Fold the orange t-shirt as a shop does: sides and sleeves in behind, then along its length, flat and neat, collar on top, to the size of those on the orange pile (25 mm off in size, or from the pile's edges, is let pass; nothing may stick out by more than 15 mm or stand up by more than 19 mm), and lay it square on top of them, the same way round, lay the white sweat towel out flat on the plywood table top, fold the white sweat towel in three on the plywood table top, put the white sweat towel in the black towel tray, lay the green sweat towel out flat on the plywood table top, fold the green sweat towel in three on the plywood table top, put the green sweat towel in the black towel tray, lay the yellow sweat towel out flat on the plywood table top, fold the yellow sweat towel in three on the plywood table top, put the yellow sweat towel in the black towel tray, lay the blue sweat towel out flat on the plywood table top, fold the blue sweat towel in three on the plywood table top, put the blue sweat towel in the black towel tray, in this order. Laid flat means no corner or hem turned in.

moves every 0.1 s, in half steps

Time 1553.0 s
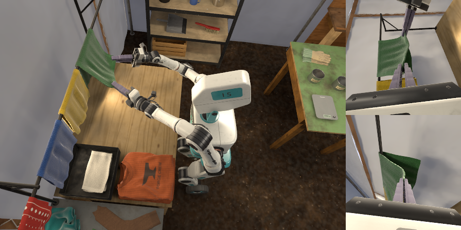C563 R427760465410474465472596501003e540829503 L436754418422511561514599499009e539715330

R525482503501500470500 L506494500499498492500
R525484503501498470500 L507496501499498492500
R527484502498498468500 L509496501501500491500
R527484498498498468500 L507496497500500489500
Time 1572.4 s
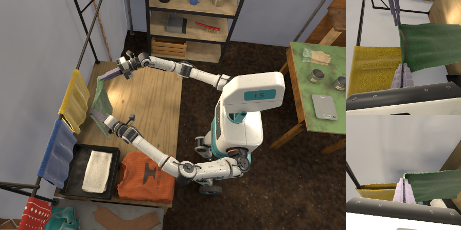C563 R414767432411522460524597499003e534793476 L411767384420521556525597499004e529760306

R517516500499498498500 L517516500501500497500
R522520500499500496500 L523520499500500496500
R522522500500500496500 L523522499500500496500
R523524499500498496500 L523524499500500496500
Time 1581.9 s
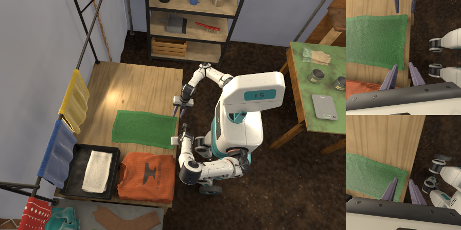C563 R527863428481596478598519496040e574825504 L524863378482596523598515514040e534750305

R498502501502502499500 L498500501502478495500
L500502500502478495500
L500502500502476495500
R500500500502500499500 L500500500501476493500
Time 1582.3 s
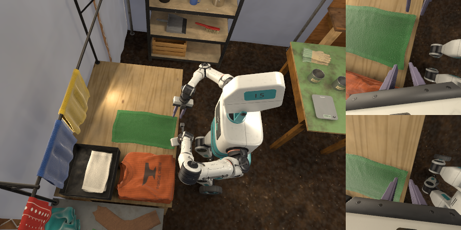C563 R527863428481596479598518495040e574825504 L524863378482596521594510532040e533751305

R500502500501502497500 L498500501501474493500
R498502501501502497500 L497500499502474495500
R500502500502502499500 L497502499502474495500
L499502498503472492500
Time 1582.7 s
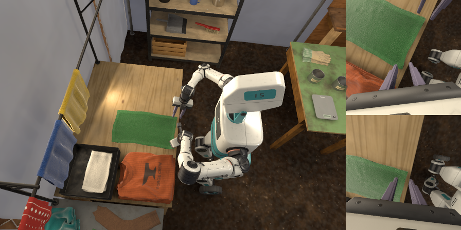C563 R527863428482596481598517494040e572826503 L524863378483597520587505550040e532752305

R500502500502500499500 L500500500503470492500e500500504
R498502501504500499500 L498500501503470492500
R498502501504502499500 L498502501503470492500
L500502500503470492500
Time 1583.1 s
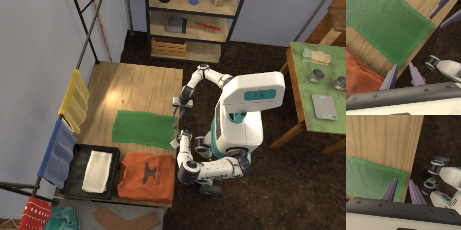C563 R526864428482597483598517493040e571826502 L524863378485597518573499568040e532753305

R499500498501502497500 L500500500501468493500
L497500499501468493500
R500502500504502499500 L497502499503468492500
L500502500504466494500e499500509
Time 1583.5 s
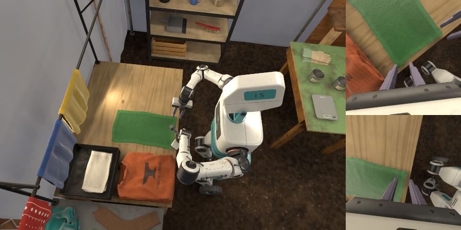C563 R526864428483597485598516492040e570827500 L523864378486598517554493584040e531754305

R500502500502500499500 L500502500502464495500
R498502501502500499500 L498500501500464496500
R498502501504500499500 L497502499502466495500
R500502500504500499500 L497502499502466495500
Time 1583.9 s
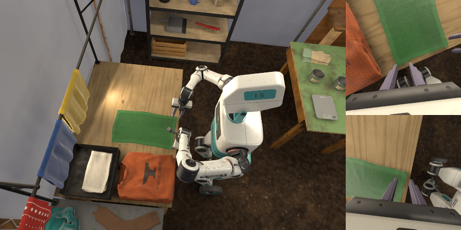C563 R526864428484598487599515493040e568827499 L523864378485598514529491595040e531754307

R500502500504500499500 L497502499502464495500
R498502501 L500502500502464495500e499496513
R498504501503502497500 L500502500501464493500
L498502501501462493500
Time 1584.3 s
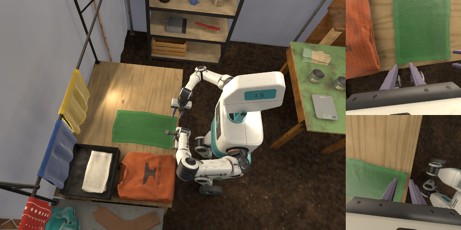C563 R526865428486598489599513492040e567827498 L523864378487598511501489599040e531753309

R499502498504500499500 L498502501502462495500
R497502499 L497502499500464496500
R498502501502500499500 L499502498502464495500
R500504500504500499500 L500504500502464495500
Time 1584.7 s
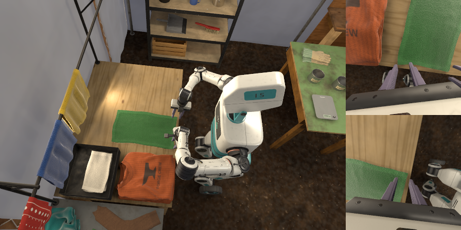C563 R526866428487599491599513493040e566827497 L522865378487599509473488595040e530754310

L498504501502464495500e500498511
R498502501504500499500 L498502501500464496500
R498502501 L497502499500462496500
R500504500503502497500 L498502501501464497500
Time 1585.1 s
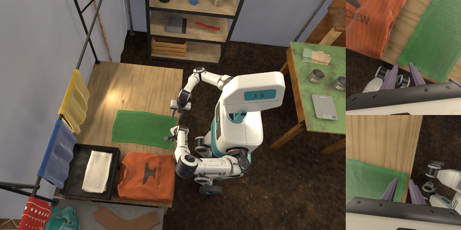C563 R525866428488599493599512493040e564828495 L522866378489599507447488584040e530754312

R500504500 L498504501501464497500
R498502501504500499500 L498502501501464497500
R498502501 L498502501501466497500
R499502498501500497500 L497502499501466497500e500496511
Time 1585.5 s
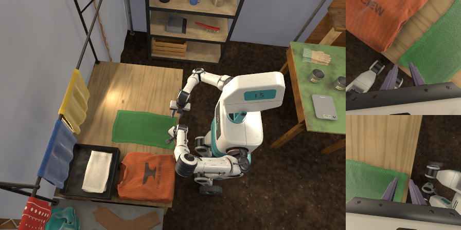C563 R525867428489599495599511492040e563828494 L522866378489599504427489567040e529755314

R500502500503500497500e491494499 L497504499501466497500
R498502501e489488500 L498504501501466497500
R498502501502500499500e491486504 L500504500501468497500
R498504501502500499500e492486501 L498504501501468497500
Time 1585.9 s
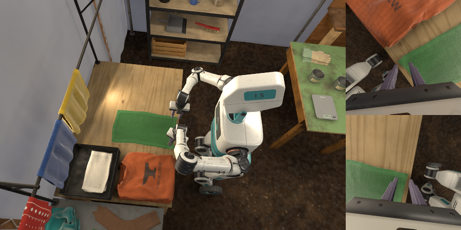C563 R525867428491600497599509493040e561826494 L521867378490599503412490546040e529754316

R498504501504502499500e493492499 L498504501501468497500
L499504498501470497500
R500504500501500497500 L499506498501470497500
R500504500501500497500 L498506501501470497500
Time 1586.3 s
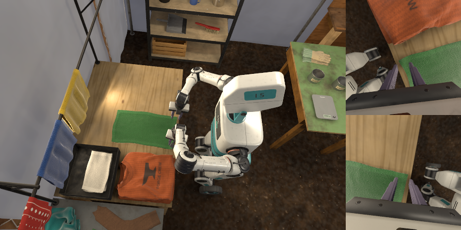C563 R525868428492600499599508492040e560825494 L521868378492600502404491527040e529755317

R498504501504500499500 L498506501501472497500
R497504499 L498506501501474497500
R499508498 L499508498499482498500
R500510500 L499510498500492500500
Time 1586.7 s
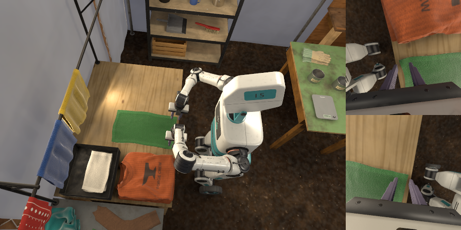C563 R524870428493600501599507492040e559825493 L521870378493600500401493508040e528756318

R500512500 L498512501500498500500
R500514500 L498514501e499504509
R498516501 L498516501500500500500
R498516501 L498516501
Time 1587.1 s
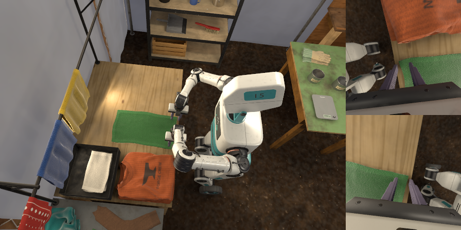C563 R524873428493600501599507492040e560827493 L520873378493600500401493508040e528757319

R500516500 L500514500
R502516499 L500514500e492520497
R500512500 L500512500e492524490
R498510501 L497512499e493520488
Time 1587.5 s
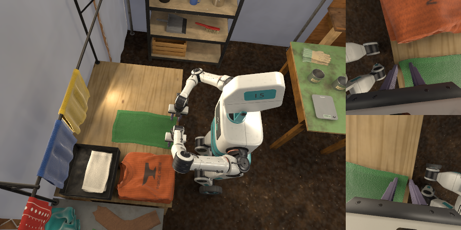C563 R524876428493600501599507492040e561828493 L520876378493600500401493508040e526761319

R500506500 Le496512495
L500502500
hold
hold
R500502500499500498497 L500502500500500500497
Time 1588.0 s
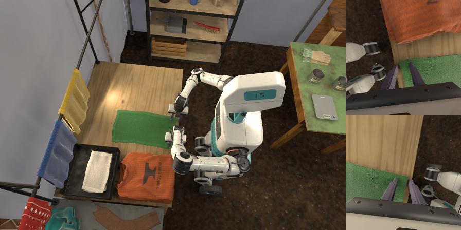C563 R524876428492600501599508492040e561828493 L520876378493600500401493507040e526762318

hold
hold
hold
R500502500502500499497 L500502500500500500497
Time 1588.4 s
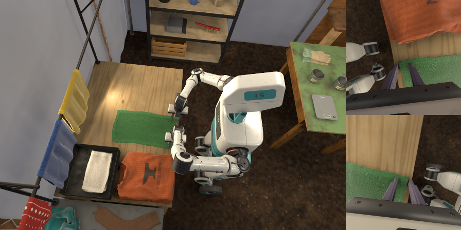C563 R524876428493600500599507492037e561828493 L520876378493600501401493507037e526762318

hold
R500502500500500500497 L500504500499500498497
R498502501 L498504501
R498504501499500498497 L498504501500500500497
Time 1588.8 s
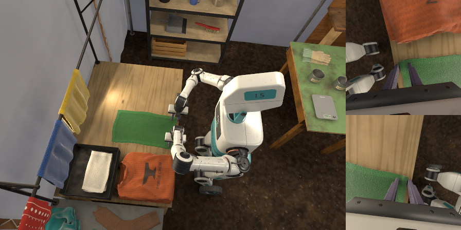C563 R524876428492600501599508492031e561828493 L520876378493600500401493507032e526762318

R496504500 L496504500
R496504500499500498497 L496504500499500498497
R496504500
R496504501500500500497 L496504500500500500497
